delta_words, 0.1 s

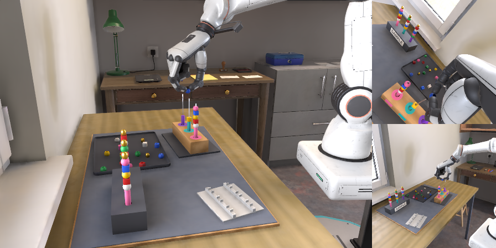R 2 240 1000, -2 100 0, -84 -2 -54, 1, tips 24 50 155, 26 81 157, 9 64 89, -14 61 79, -31 60 72. Base. Camera 427, 0 33 94, 100 0 0

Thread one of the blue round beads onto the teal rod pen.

R right 3 down 2 away 1 tipright 1 close 1t502506497i501496498m500500500r500500500l501499501 B500500500
